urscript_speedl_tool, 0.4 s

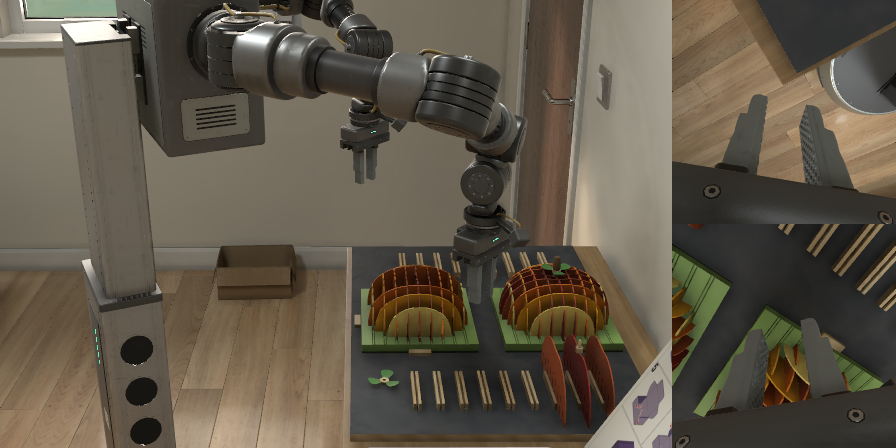R 238 734 1439, 0 100 0, -68 0 -73, 26. L 54 703 1951, 0 100 0, -69 0 -72, 26. Base. Camera 888, -1 39 92, 100 2 0

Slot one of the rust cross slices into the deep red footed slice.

speedl(in_tool([0.130, -0.005, 0.001, -0.02, 0.01, 0.72]), a=5) # right
rq_move(194) # right
speedl(in_tool([0.000, 0.000, 0.000, 0.00, 0.00, 0.00]), a=5) # left
rq_move(194) # left
set_base([0.000, 0.000, 0.000])
